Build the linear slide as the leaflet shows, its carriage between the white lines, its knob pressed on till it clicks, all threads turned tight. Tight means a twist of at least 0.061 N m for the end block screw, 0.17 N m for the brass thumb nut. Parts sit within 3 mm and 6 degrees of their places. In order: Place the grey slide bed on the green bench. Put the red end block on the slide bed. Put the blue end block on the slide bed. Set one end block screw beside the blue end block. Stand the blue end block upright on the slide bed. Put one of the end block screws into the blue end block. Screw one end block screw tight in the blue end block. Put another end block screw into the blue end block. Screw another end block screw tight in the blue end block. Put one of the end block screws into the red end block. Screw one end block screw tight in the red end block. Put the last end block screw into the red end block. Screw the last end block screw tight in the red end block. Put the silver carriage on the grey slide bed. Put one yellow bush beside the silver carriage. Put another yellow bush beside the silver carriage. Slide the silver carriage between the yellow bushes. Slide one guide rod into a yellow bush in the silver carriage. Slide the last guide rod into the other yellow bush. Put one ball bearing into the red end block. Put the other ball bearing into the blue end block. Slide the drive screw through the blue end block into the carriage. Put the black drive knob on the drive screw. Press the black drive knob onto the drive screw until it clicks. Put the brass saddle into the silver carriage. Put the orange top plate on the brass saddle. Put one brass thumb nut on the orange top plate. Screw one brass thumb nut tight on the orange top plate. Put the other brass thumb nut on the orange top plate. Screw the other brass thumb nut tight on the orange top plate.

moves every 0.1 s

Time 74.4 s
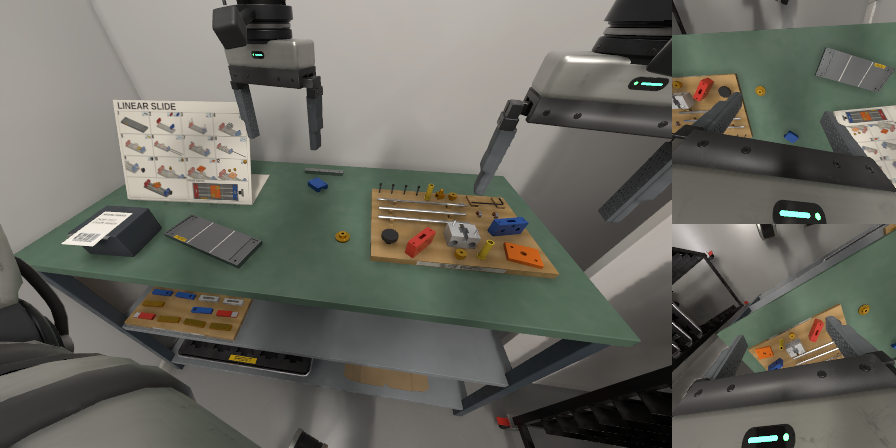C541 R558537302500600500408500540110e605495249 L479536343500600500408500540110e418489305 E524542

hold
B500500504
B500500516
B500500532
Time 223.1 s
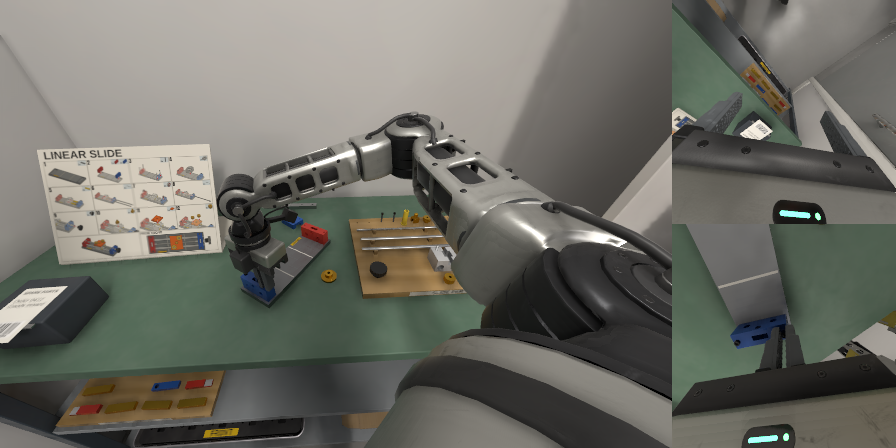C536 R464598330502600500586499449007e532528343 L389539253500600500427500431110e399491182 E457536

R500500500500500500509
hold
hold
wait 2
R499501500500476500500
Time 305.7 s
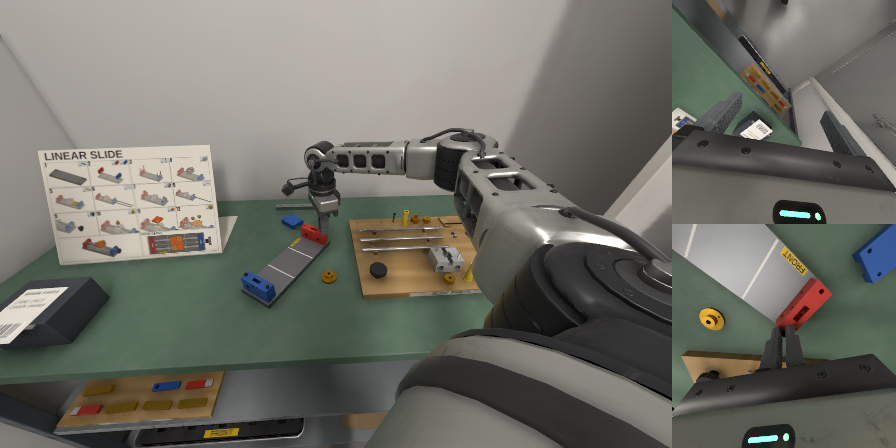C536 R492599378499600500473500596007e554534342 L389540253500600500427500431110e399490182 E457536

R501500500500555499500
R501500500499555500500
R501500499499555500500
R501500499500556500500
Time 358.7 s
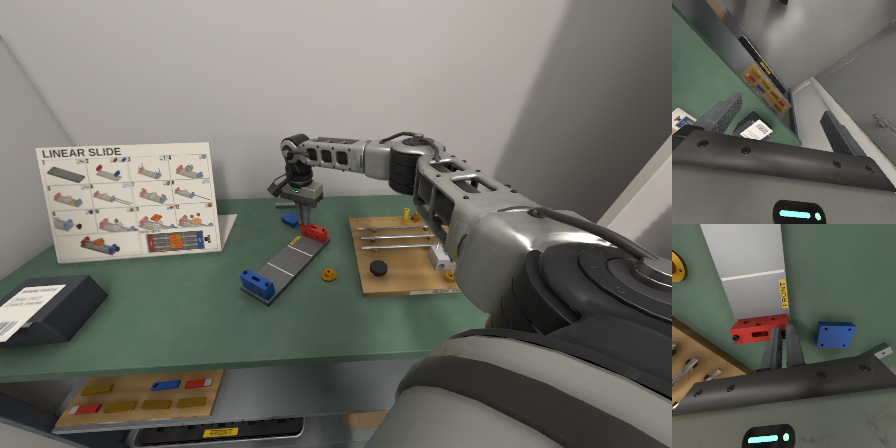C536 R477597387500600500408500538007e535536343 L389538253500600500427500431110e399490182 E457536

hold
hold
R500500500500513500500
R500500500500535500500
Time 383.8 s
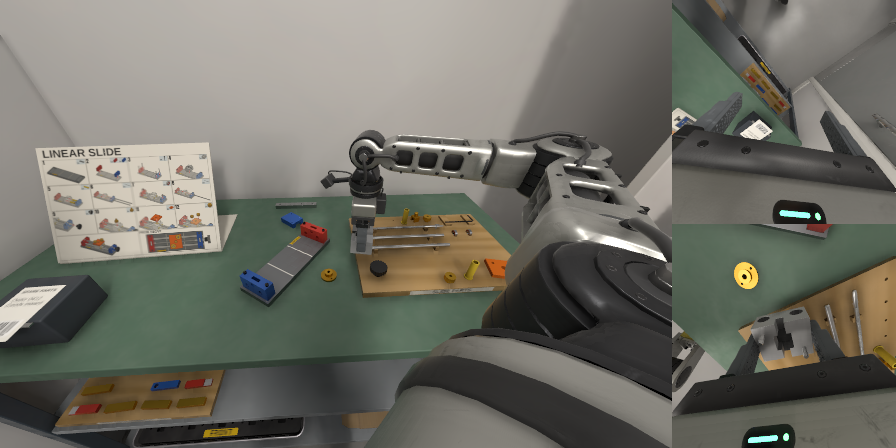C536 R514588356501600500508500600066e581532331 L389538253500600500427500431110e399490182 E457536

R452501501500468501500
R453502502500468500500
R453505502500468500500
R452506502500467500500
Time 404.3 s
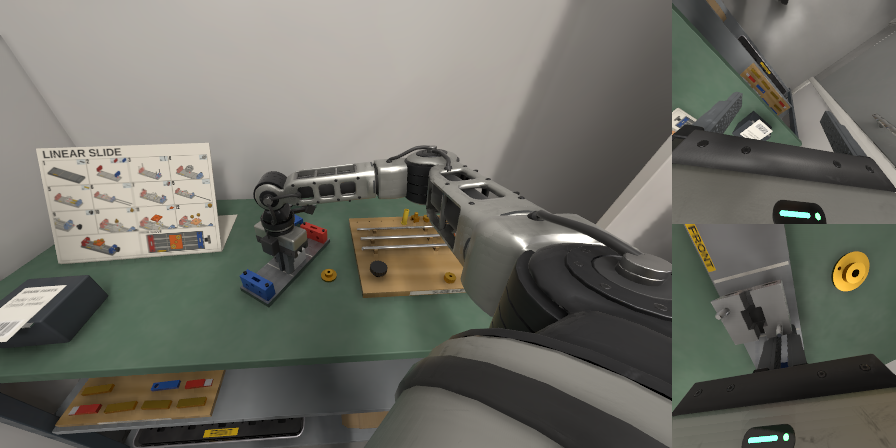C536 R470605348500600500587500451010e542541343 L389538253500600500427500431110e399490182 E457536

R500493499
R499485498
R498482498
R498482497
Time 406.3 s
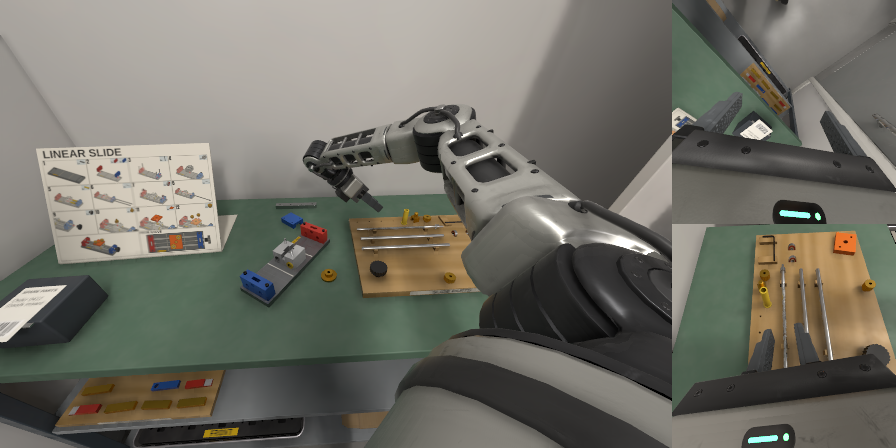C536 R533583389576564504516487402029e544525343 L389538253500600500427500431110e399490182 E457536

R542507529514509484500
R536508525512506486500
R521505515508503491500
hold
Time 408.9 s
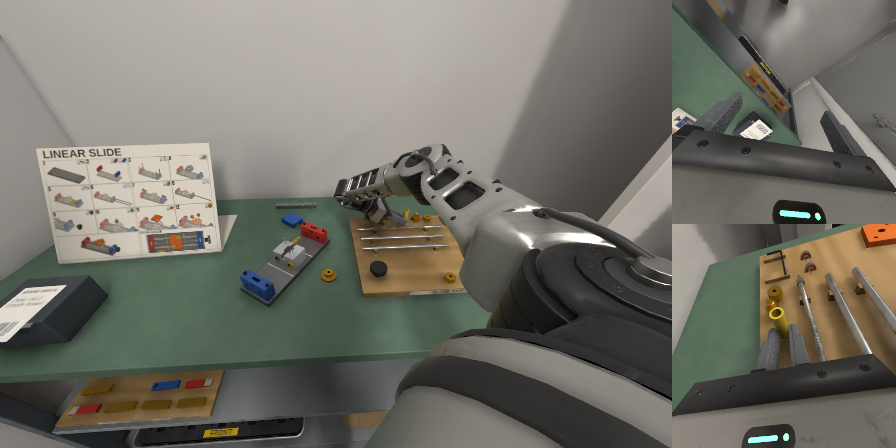C536 R556603399586550506507500400015e542540343 L389538253500600500427500431110e399490182 E457536

R493489496496500503500
R484479491492499507500
R472475483488498511500
R461476477484497513500
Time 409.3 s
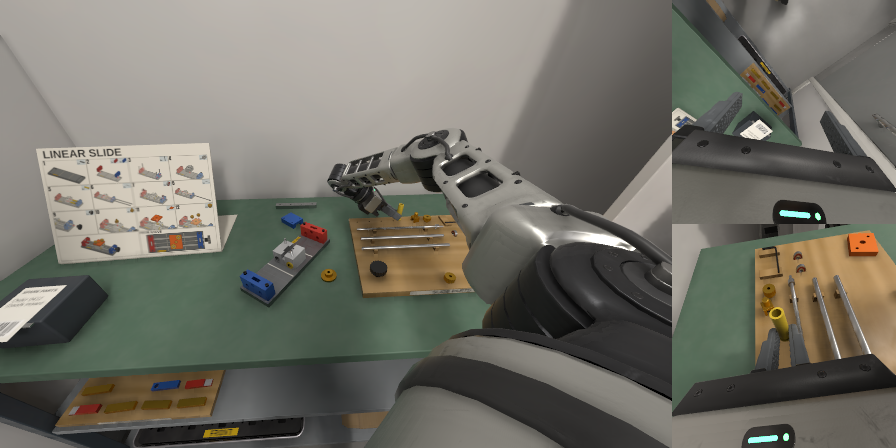C536 R547595394579561501510488401015e545533343 L389538253500600500427500431110e399490182 E457536

R454478474482497515500
R452480473483496516500
R452481473484495517500
R452482472484495517500
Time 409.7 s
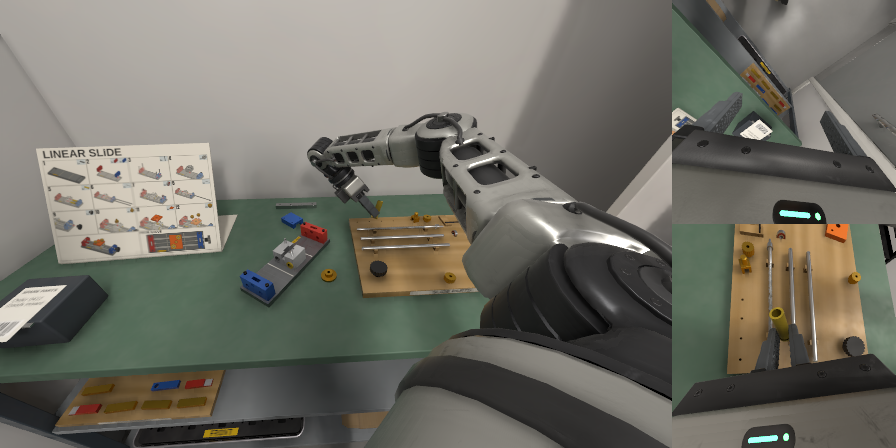C536 R526586382563577489523468408015e545527343 L389538253500600500427500431110e399490182 E457536

R451483472485494518500e492487499
R450484473486493519500e489484499
R449485472487493519500
R449486472487493519500e488492499
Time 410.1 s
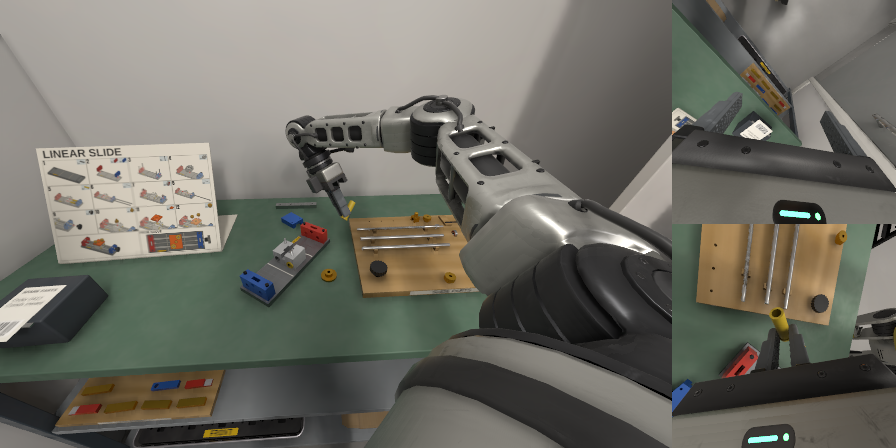C536 R504579370542588477543459419015e541522343 L389538253500600500427500431110e399490182 E457536

R449488472488492520500e488491499
R448490472490492520500e489495499
R447494471491492521500e489500500
R447499472492492521500
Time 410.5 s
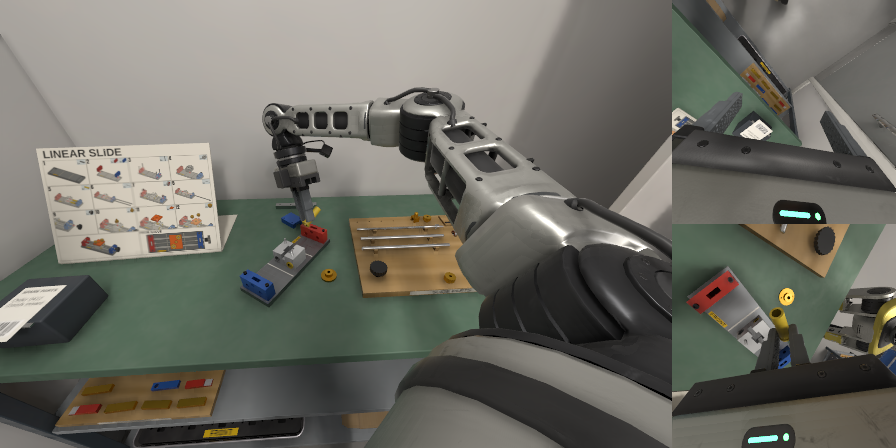C536 R482575357518593467564464432015e536520342 L389538253500600500427500431110e399490182 E457536

R448506473493492521500
R451515474494492522500
R457528477495492523500
R466539482496492522500
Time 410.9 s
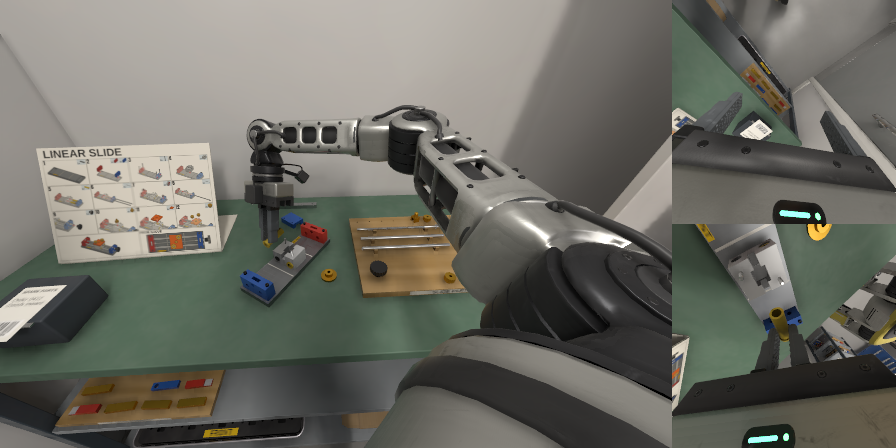C536 R462584346493591460581482444015e533526343 L389538253500600500427500431110e399490182 E457536

R477546489497493521500
R487545495498494520500
R495529499499496512500
R499511501500499504500
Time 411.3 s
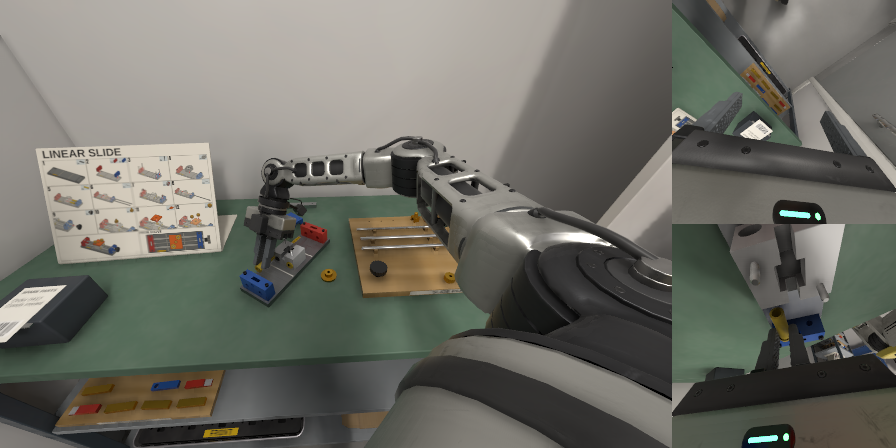C536 R456598344476586456587500451015e536537343 L389538253500600500427500431110e399490182 E457536

hold
R501501500
hold
hold
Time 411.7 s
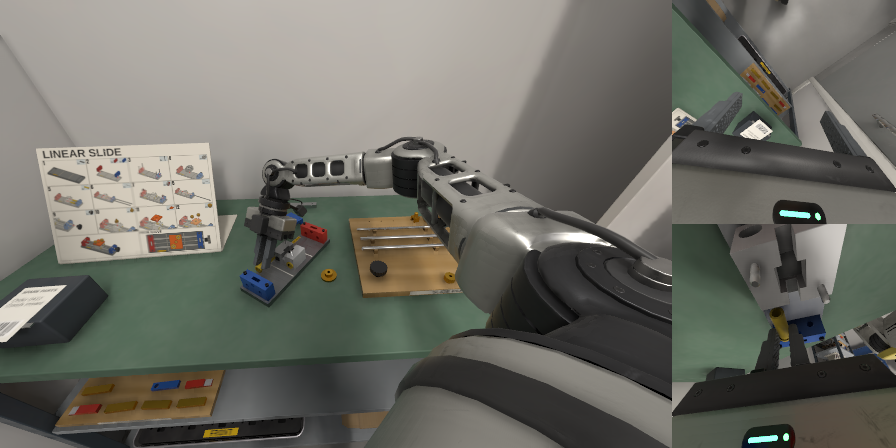C536 R456598344476587456587500451015e536537343 L389538253500600500427500431110e399490182 E457536

R500502500
R501505500
R501506500
R501506501
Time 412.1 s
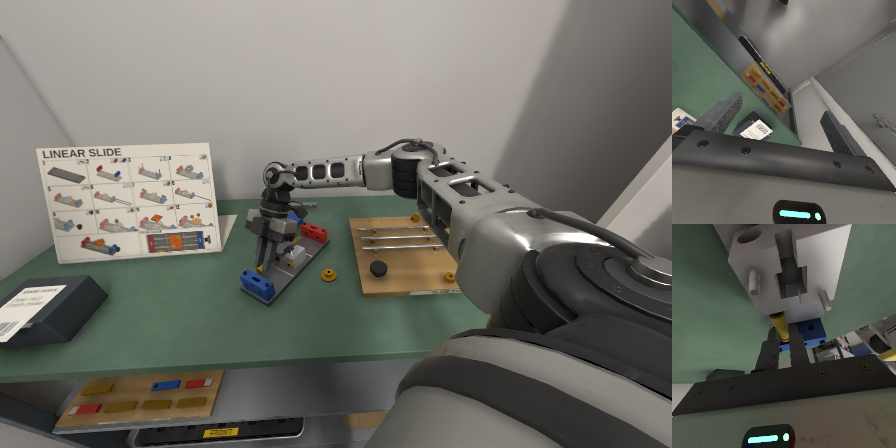C536 R457600344476587456587500451015e536538343 L389538253500600500427500431110e399490182 E457536

R501506501
R501506501
R501505501
R501505501501499500500
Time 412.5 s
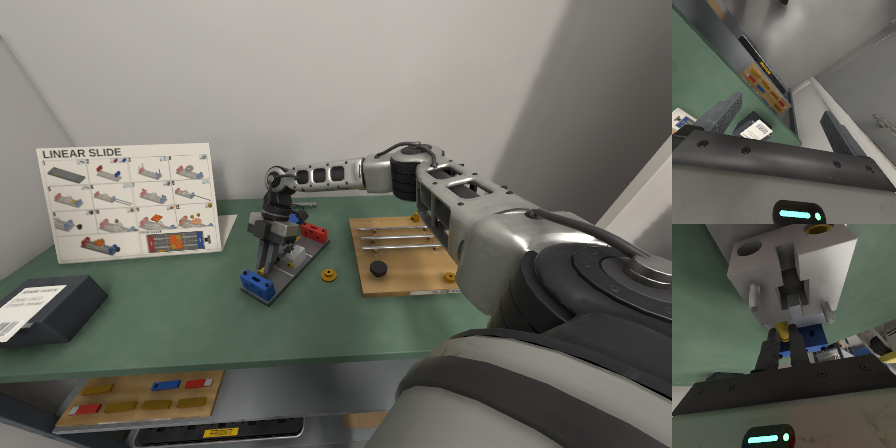C536 R457603345476587456587500451015e536539343 L389538253500600500427500431110e399490182 E457536

R501503503
R502502504500500500500
R502501504
R502500503
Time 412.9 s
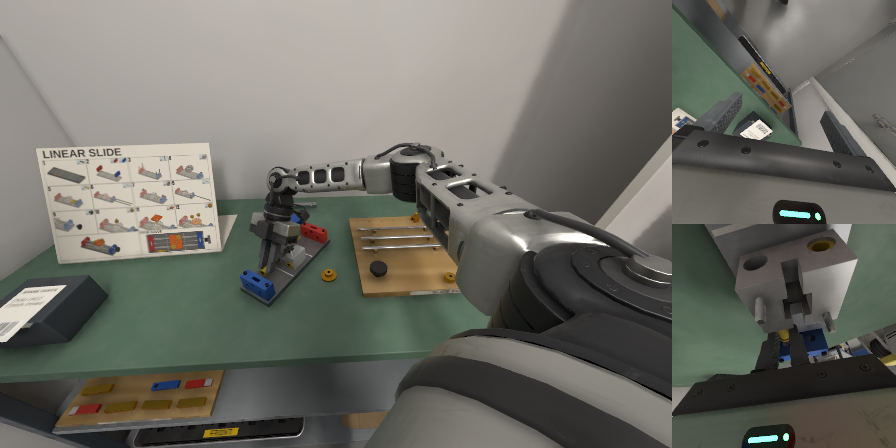C536 R458603346476587457587500452015e536539343 L389538253500600500427500431110e399490182 E457536

R502500503
R502500503
R502500503
R502500504
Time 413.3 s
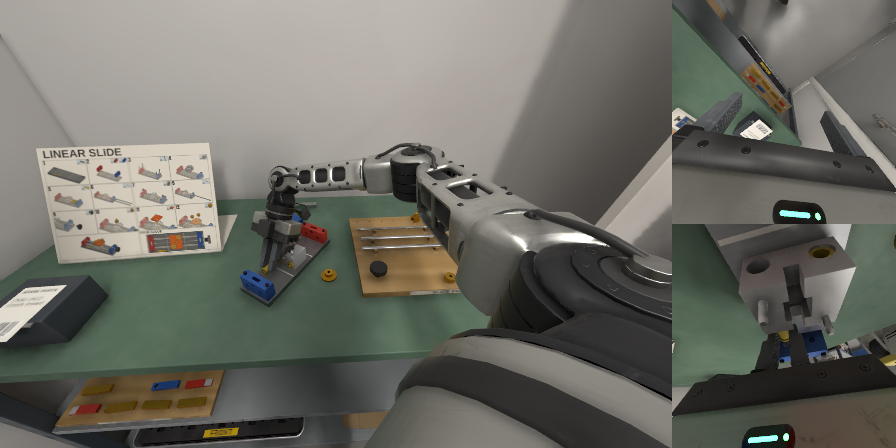C536 R459603347476587457588500452015e536539343 L389538253500600500427500431110e399490182 E457536

R502500504
R502500503
R502500503
R502500503
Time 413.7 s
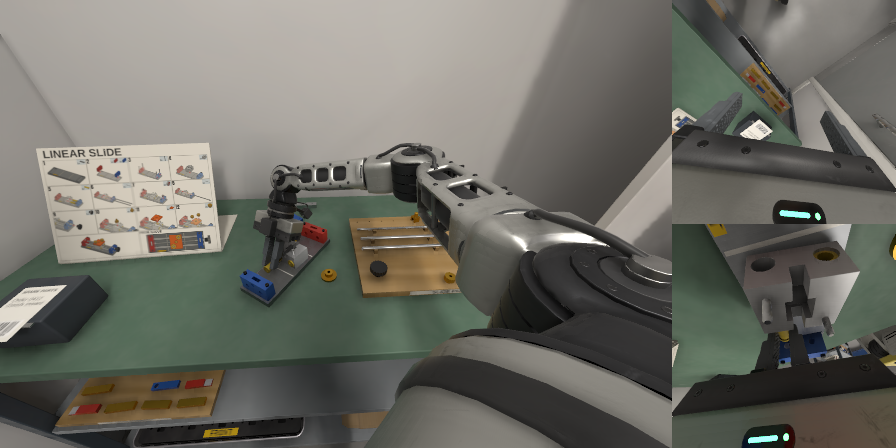C536 R459603349476587457588500452015e536539343 L389538253500600500427500431110e399490182 E457536

hold
hold
hold
R498500498
R496499496
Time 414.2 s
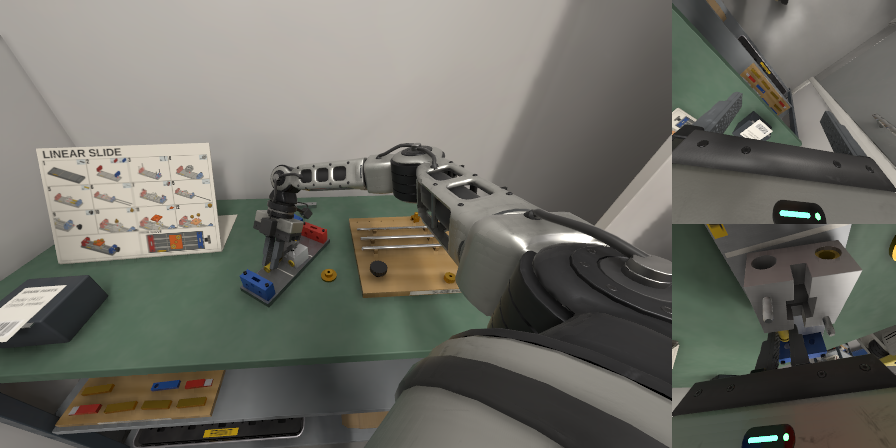C536 R459603348476587457587500452015e536539343 L389538253500600500427500431110e399490182 E457536

R495496496500503500500
R496492497500505500500
R497488499500507500500
R496487500500508500500
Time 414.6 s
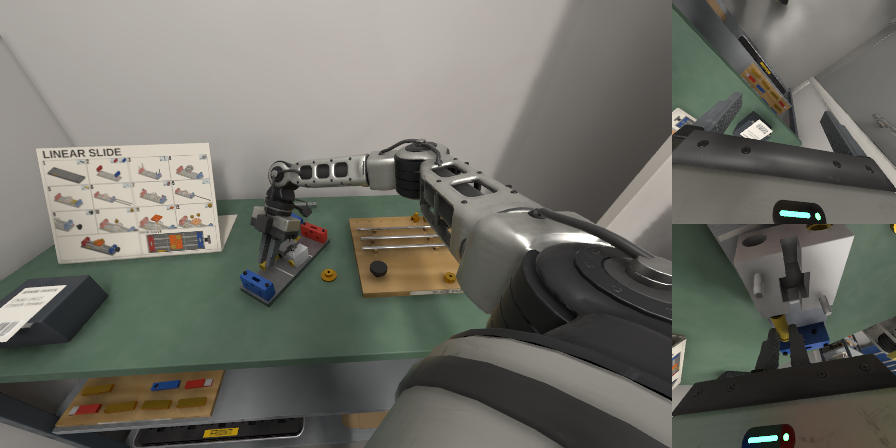C536 R457599348473587459583500444015e538538343 L389538253500600500427500431110e399490182 E457536

R497492500
hold
R500500500499500501500
hold
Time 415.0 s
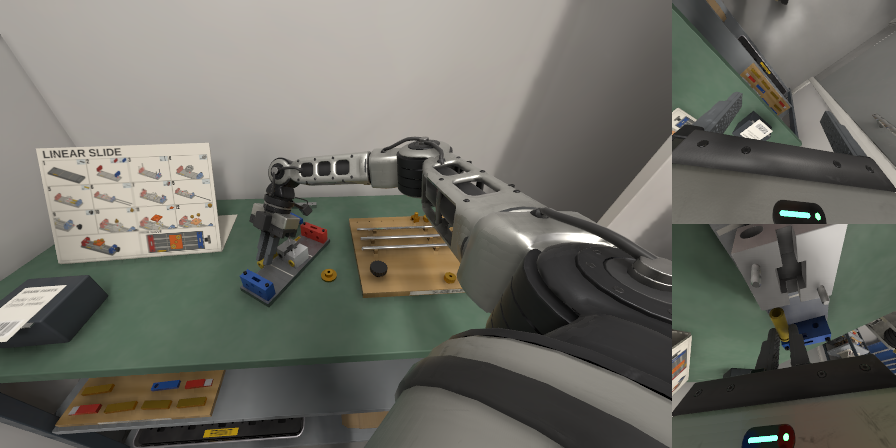C536 R457598348471586459582500442015e538537343 L389538253500600500427500431110e399490182 E457536

R500500500500500500500
hold
R500502500
R500505500
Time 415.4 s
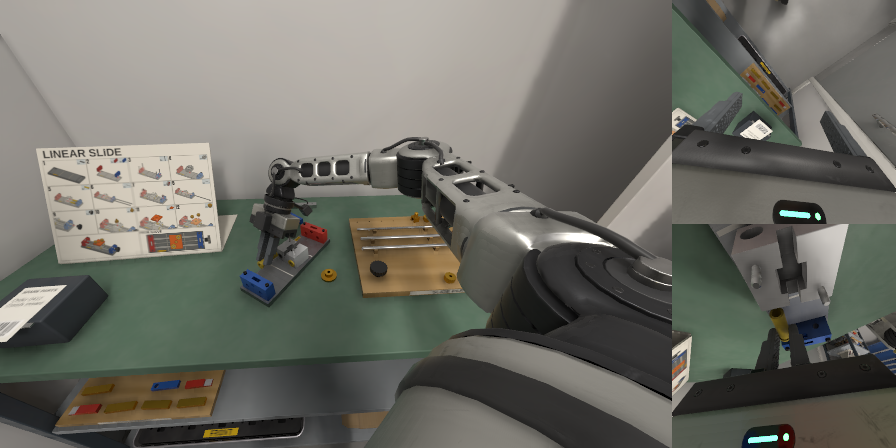C536 R457599348471587459582500442015e538537343 L389538253500600500427500431110e399490182 E457536

R500506500
R500506500500501500500
R501505501
R501505501
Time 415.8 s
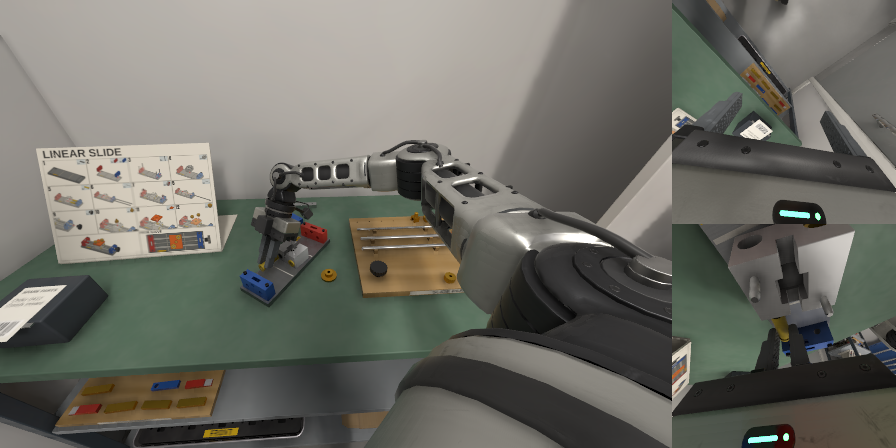C536 R457601348471587459581500442015e538538343 L389538253500600500427500431110e399490182 E457536

R501505501501500499500
R501505502
R501503503500500500500
R503502503
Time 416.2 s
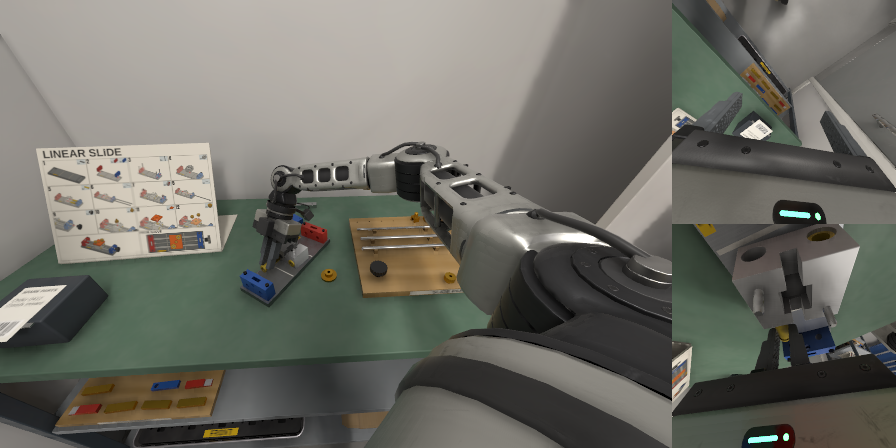C536 R458603349471587460581500442015e538539343 L389538253500600500427500431110e399490182 E457536

R503501503
R502501503
R502500503
R502500503
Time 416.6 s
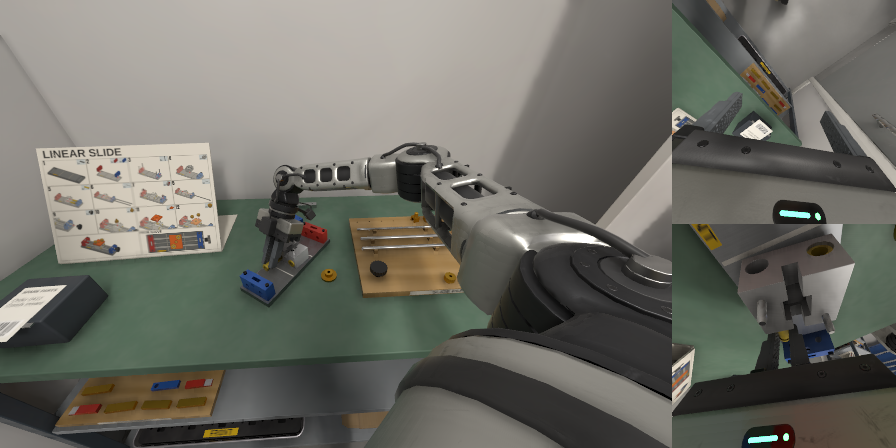C536 R459603350471587460581500442015e538539343 L389538253500600500427500431110e399490182 E457536

R502500503
R502500503
R503500503
R503500503
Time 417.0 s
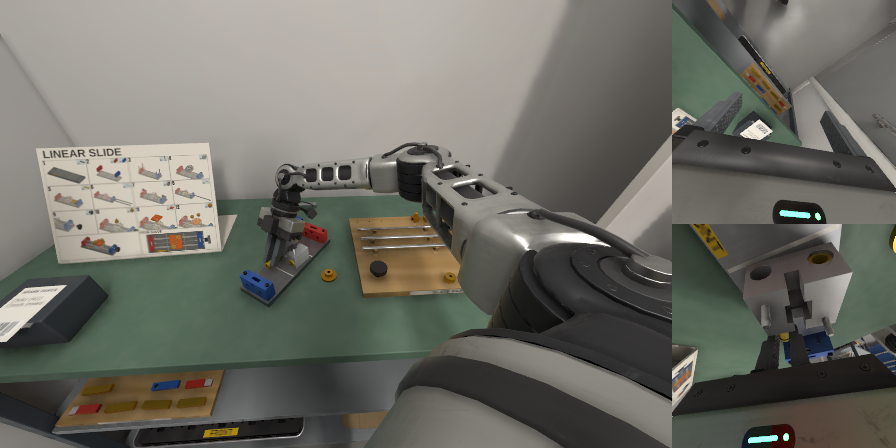C536 R460603351471587460581500442015e539539343 L389538253500600500427500431110e399490182 E457536

R502500503
R502500503
hold
R500500500
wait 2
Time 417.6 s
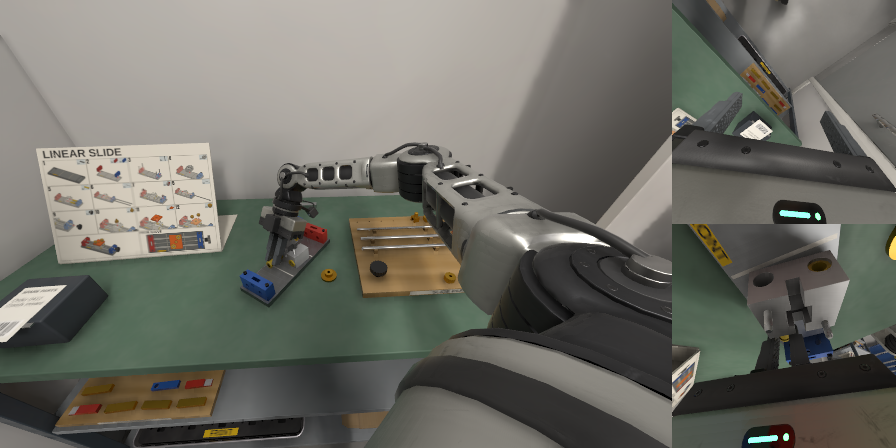C536 R460603352471587460581500441015e539539343 L389538253500600500427500431110e399490182 E457536

hold
R500500500500500500512
hold
hold
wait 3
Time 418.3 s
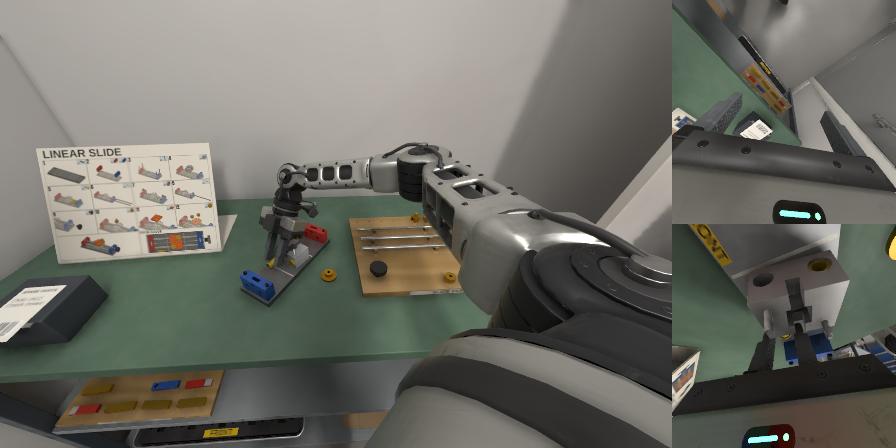C536 R460603352471587460581500441027e539539343 L389538253500600500427500431110e399490182 E457536

R499500498506500496503
R497499496512500491500
R496500495516500489500
R496502495518500488500
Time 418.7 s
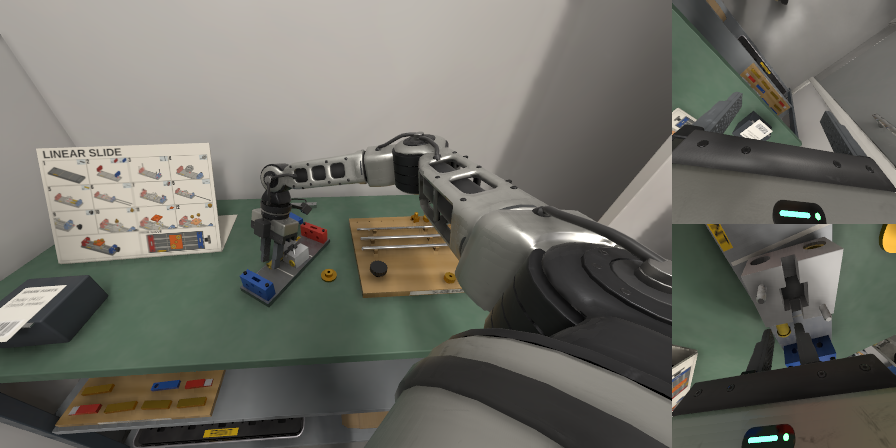C536 R459603350483596477581500441030e536535343 L389538253500600500427500431110e399490182 E457536

R496503494518500487500
R496504494518500486500
R497505496517499487500
R499505497514499490500
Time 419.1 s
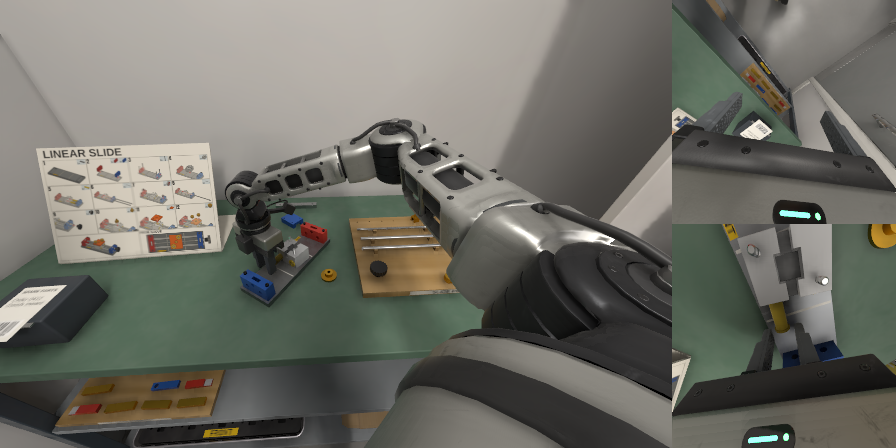C536 R458605348502600503582500442030e526529342 L389538253500600500427500431110e399490182 E457536

R500503499508500494500
R500501500
hold
hold
R500501500
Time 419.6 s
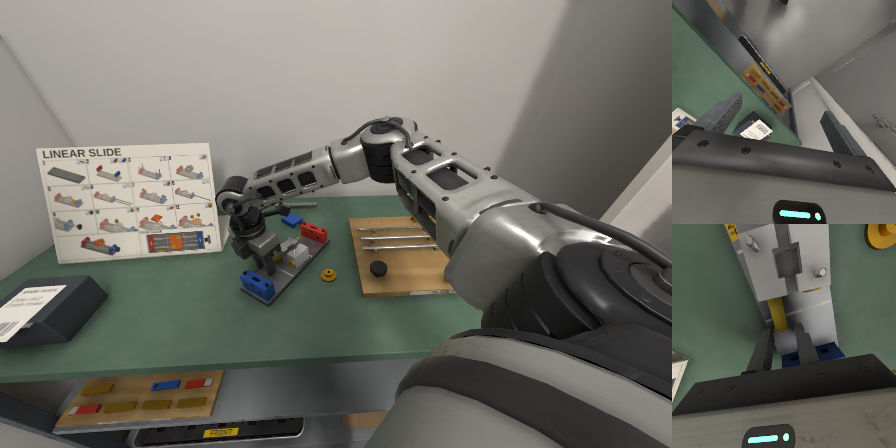C536 R457606348506600508581500442030e523528341 L389538253500600500427500431110e399490182 E457536

R500502501500501500488
R500502501
hold
hold
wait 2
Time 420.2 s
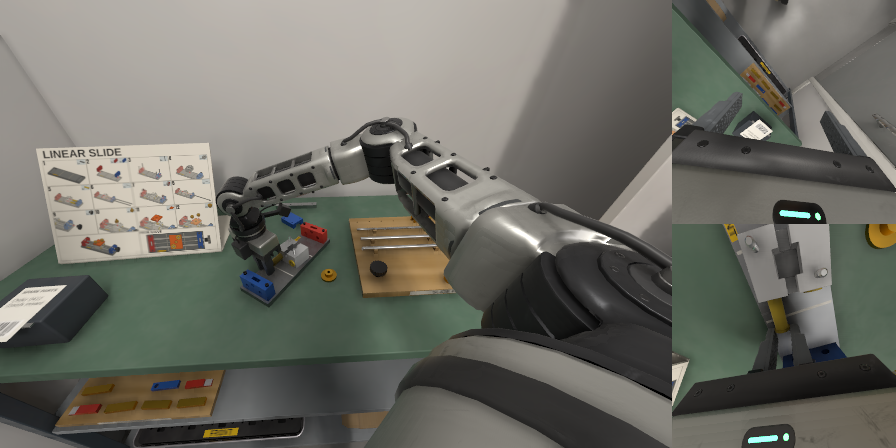C536 R457606348506600508581500441019e523529341 L389538253500600500427500431110e399490182 E457536

R500500500498500502500
R500499500496500503500
R500498500495500504500
R500497500495500504500
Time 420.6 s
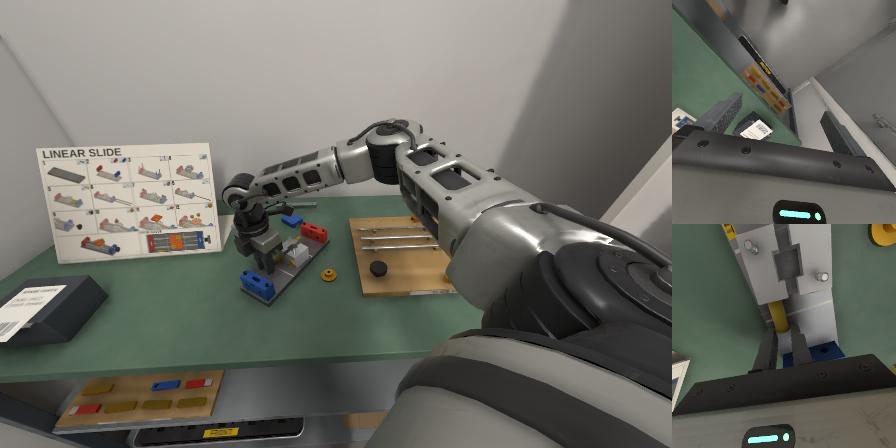C536 R457605348501600502581500441019e525529342 L389538253500600500427500431110e399490182 E457536

R501498501
R501499503
R502500503
R502500503
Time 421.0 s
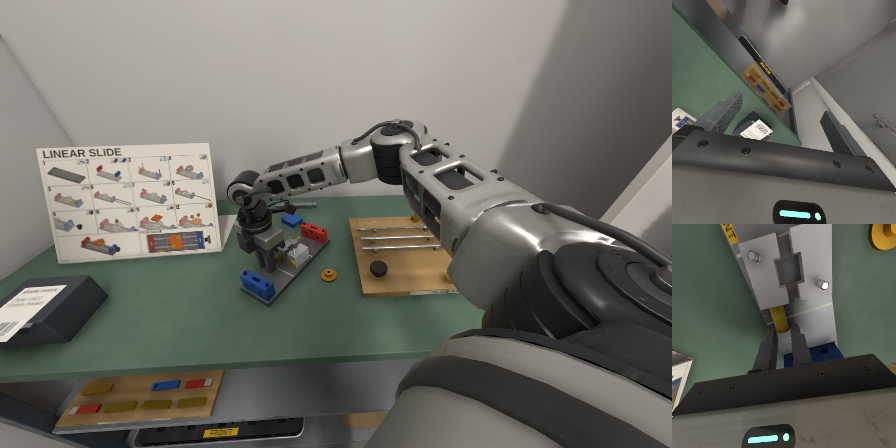C536 R458605349500600500581500441019e527530342 L389538253500600500427500431110e399490182 E457536

R502500503
R503500504499500500507
hold
R500500500500500500500
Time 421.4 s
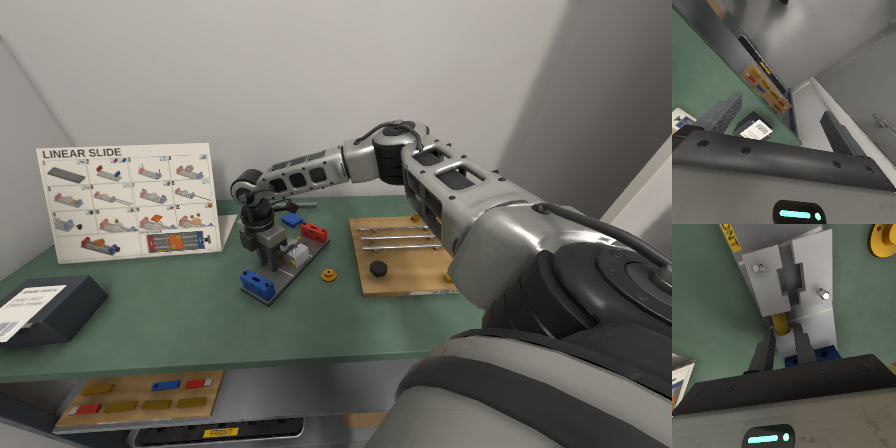C536 R459605350500600499581500441026e528530342 L389538253500600500427500431110e399490182 E457536

R497500496
R496500494
R497500496
hold
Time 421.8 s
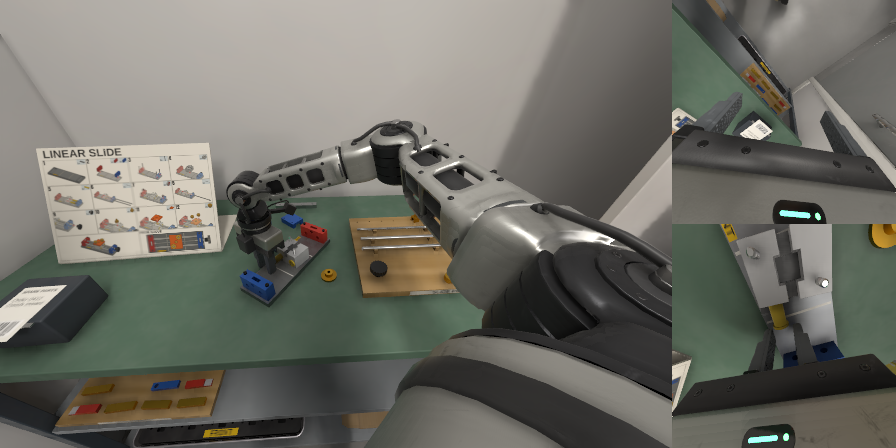C536 R458605349500600500581500441026e527530342 L389538253500600500427500431110e399490182 E457536

hold
R500500500500500500484
hold
hold
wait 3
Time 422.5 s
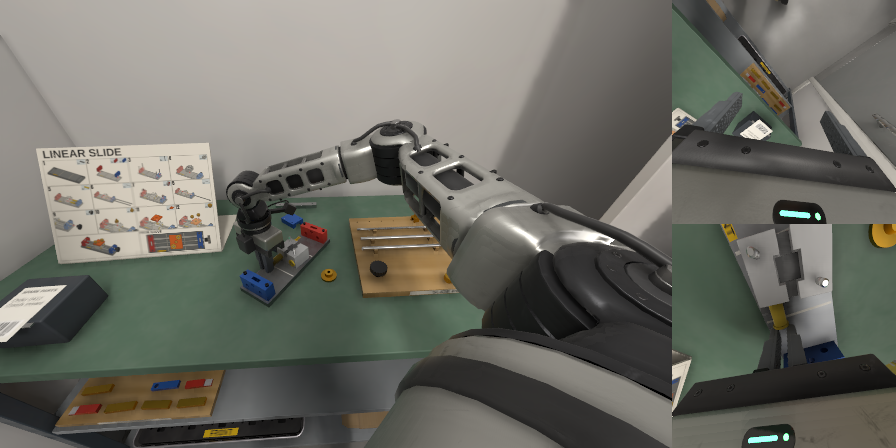C536 R458605349500600500581500441010e527530342 L389538253500600500427500431110e399490182 E457536

R501500502
R503500504
R503500504
R503500504
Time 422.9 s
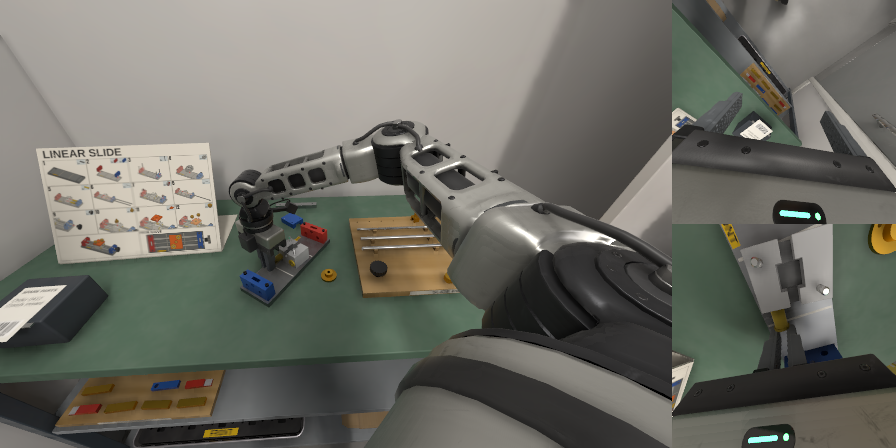C536 R459605350500600500581500441010e527530342 L389538253500600500427500431110e399490182 E457536

R503500504
R503500504
R503500504
R504500505
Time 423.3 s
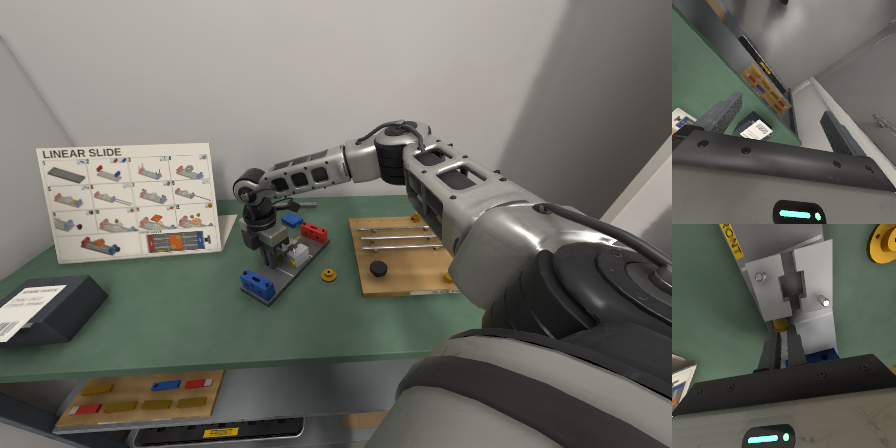C536 R460605352500600500581500441010e528530342 L389538253500600500427500431110e399490182 E457536

R505500506
R504500506
R504500506
R504500505
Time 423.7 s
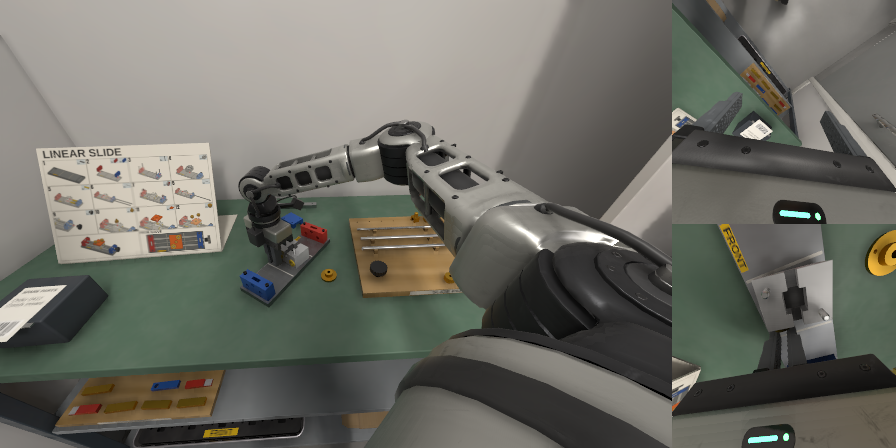C536 R462605355500600500581500441010e530530343 L389538253500600500427500431110e399490182 E457536

R503500504
R502500503
hold
hold
hold
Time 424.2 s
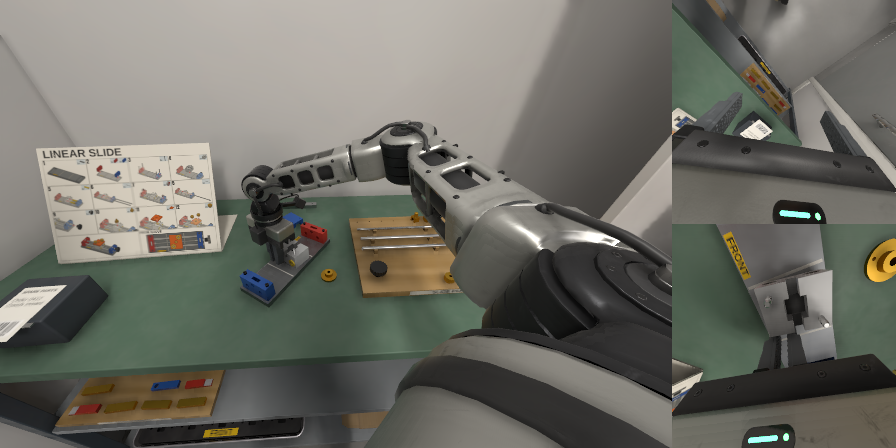C536 R463605356500600500581500441010e531530343 L389538253500600500427500431110e399490182 E457536

R499493499
R499485498
R498482498
R498482498
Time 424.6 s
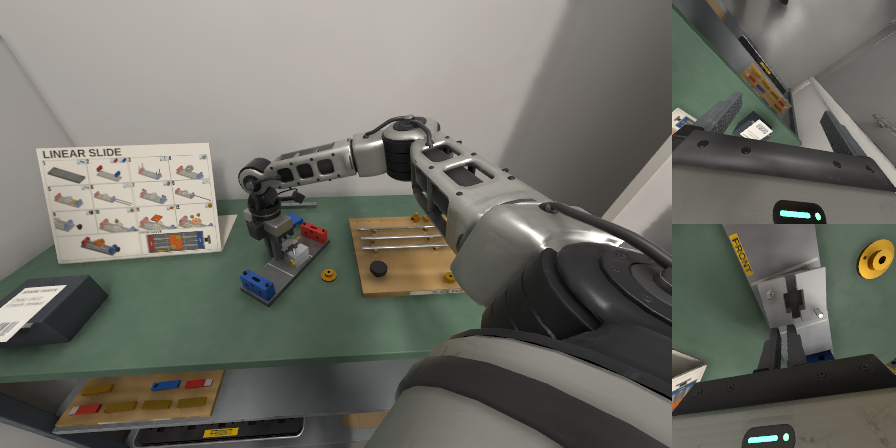C536 R462600355500600500581500441010e531528343 L389538253500600500427500431110e399490182 E457536

R498481498
R501481498500500500540
R512484499500500500540
R524488502500501500540e524490500
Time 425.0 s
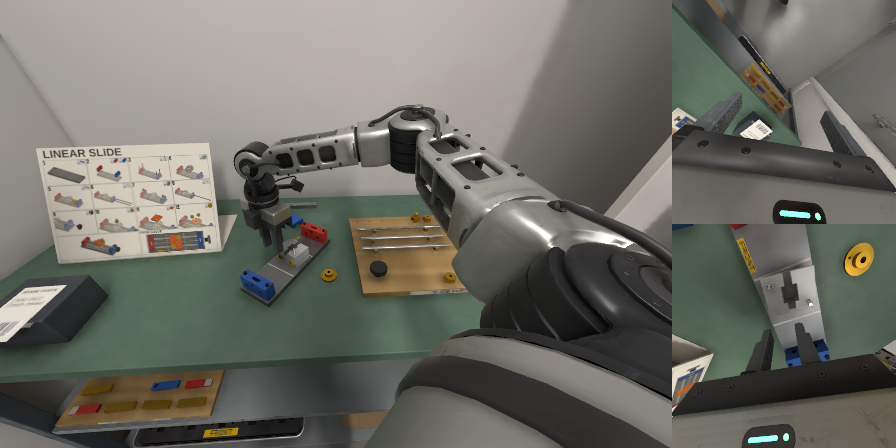C536 R464592354500600500581500441046e534525343 L389538253500600500427500431110e399490182 E457536

R526495512500501500538
R520500520
R511502515
hold
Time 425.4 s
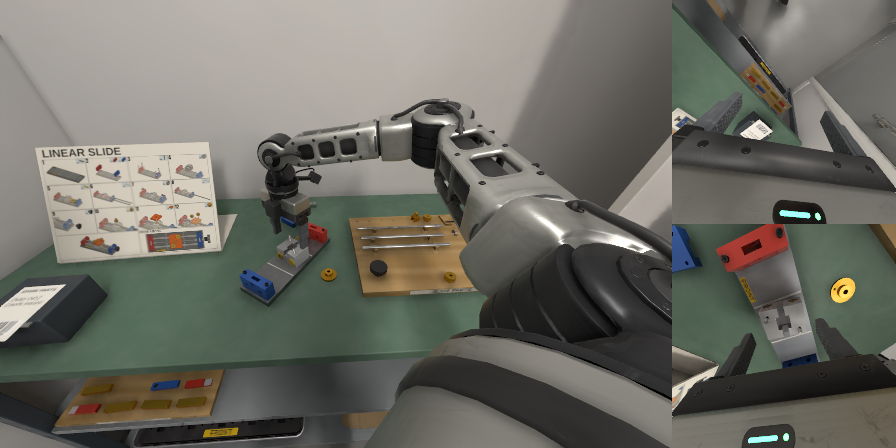C536 R472590360499600500580500441084e541523343 L389538253500600500427500431110e399490182 E457536

hold
R500500500
hold
hold
hold
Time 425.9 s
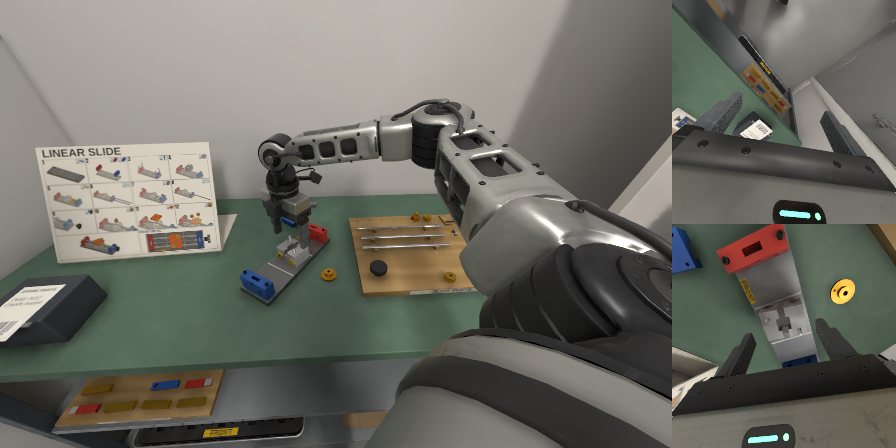C536 R473590360500600500580500441084e541523343 L389538253500600500427500431110e399490182 E457536

R500507500
R500515500
R500517500
R499514500
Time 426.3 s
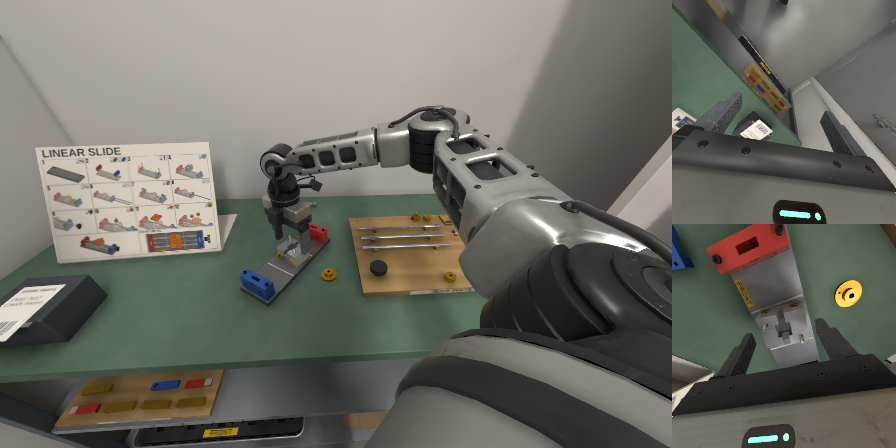C536 R472596360500600500580500441084e541525343 L389538253500600500427500431110e399490182 E457536

R500513500
R500512500
R500511500
R500509500
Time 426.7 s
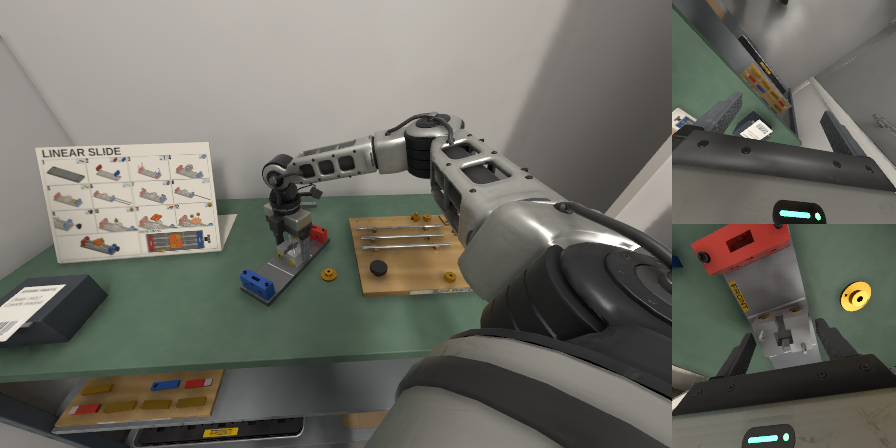C536 R472601360500600500580500440084e540528343 L389538253500600500427500431110e399490182 E457536

R500505500
R500502500
hold
R500500500500500499460
R500500500500500499460
